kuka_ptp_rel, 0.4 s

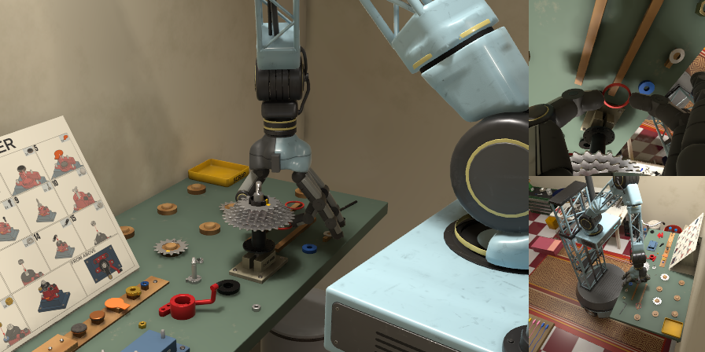R joints -6 37 -31 123 36 34 98, 548 -168 47, -6 4 -100, -86 -51 3, 32, tips 0 -29 158, 30 106 171, 0 26 160, -30 106 171. Torso joints 510. Camera -206 791 618, 60 -72 -36, -77 -64 0

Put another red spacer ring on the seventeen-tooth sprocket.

PTP_REL {A1 -3.39, A2 -4.33, A3 -3.74, A4 -0.09, A5 -5.34, A6 3.97, A7 1.35}
GRIP(17.7)
